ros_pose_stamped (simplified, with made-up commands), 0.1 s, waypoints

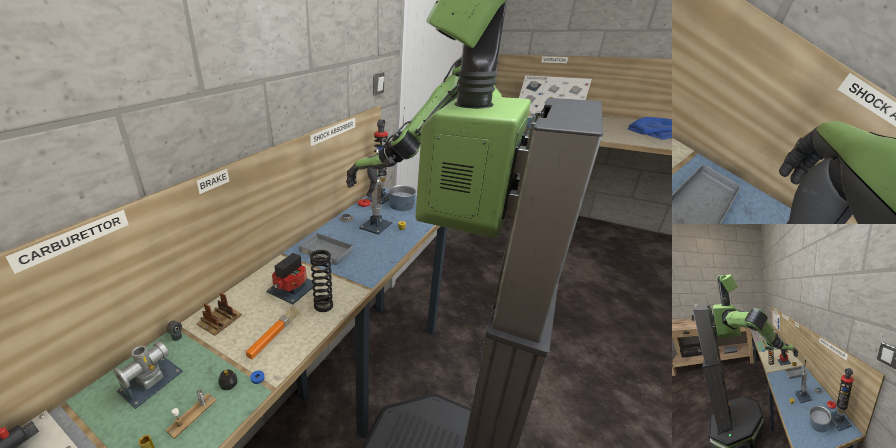R 445 -310 242, 23 5 -97, 97 -10 22, 60, tips 15 10 125, 21 84 125, 4 85 125, -12 85 122. Base. Camera -104 763 768, 45 -75 -48, -86 -50 -3
pose: {position: {x: 0.4454, y: -0.3096, z: 0.2416}, orientation: {x: 0.735, y: 0.668, z: 0.102, w: 0.060}}
gripper: {position: 0.0597}
thumb: {thumb_x: 0.0150, thumb_y: 0.0100, thumb_z: 0.1246}
index: {index_x: 0.0210, index_y: 0.0844, index_z: 0.1252}
middle: {middle_x: 0.0041, middle_y: 0.0849, middle_z: 0.1254}
ring: {ring_x: -0.0124, ring_y: 0.0852, ring_z: 0.1217}
base: {forward: 0.0000, left: 0.0000, turn_left: 0.000}

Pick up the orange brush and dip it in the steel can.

pose: {position: {x: 0.4462, y: -0.3091, z: 0.2419}, orientation: {x: 0.735, y: 0.668, z: 0.102, w: 0.060}}
gripper: {position: 0.0600}
thumb: {thumb_x: 0.0151, thumb_y: 0.0088, thumb_z: 0.1245}
index: {index_x: 0.0210, index_y: 0.0845, index_z: 0.1251}
middle: {middle_x: 0.0040, middle_y: 0.0855, middle_z: 0.1254}
ring: {ring_x: -0.0125, ring_y: 0.0853, ring_z: 0.1217}
base: {forward: -0.0011, left: 0.0000, turn_left: 0.005}
